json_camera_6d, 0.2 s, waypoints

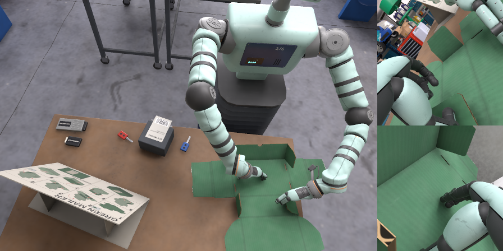R 257 216 1062, -2 52 85, 100 -3 4, 81, tips 13 -8 103, 17 89 104, 3 90 105. L 363 292 988, -30 57 77, 90 -10 43, 24, tips 14 -14 90, 13 -65 92, 5 -37 62. Base. Camera 1023, 4 -51 -86
{"right": {"position": [0.257, 0.216, 1.062], "rotation": [-0.050, -0.853, 0.519, 0.999, -0.032, 0.043], "gripper": 0.081, "thumb": [0.013, -0.008, 0.103], "index": [0.017, 0.089, 0.104], "middle": [0.003, 0.090, 0.105]}, "left": {"position": [0.363, 0.292, 0.988], "rotation": [-0.322, -0.818, 0.477, 0.897, -0.102, 0.431], "gripper": 0.024, "thumb": [0.014, -0.014, 0.090], "index": [0.013, -0.065, 0.092], "middle": [0.005, -0.037, 0.062]}, "base": [0.000, 0.000, 0.000]}

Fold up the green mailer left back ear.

{"right": {"position": [0.256, 0.220, 1.070], "rotation": [-0.050, -0.858, 0.512, 0.998, -0.019, 0.067], "gripper": 0.081, "thumb": [0.013, -0.006, 0.103], "index": [0.017, 0.089, 0.105], "middle": [0.003, 0.087, 0.107]}, "left": {"position": [0.352, 0.301, 1.001], "rotation": [-0.338, -0.815, 0.470, 0.901, -0.137, 0.411], "gripper": 0.024, "thumb": [0.014, -0.014, 0.090], "index": [0.014, -0.066, 0.092], "middle": [0.005, -0.037, 0.062]}, "base": [0.000, 0.000, 0.000]}
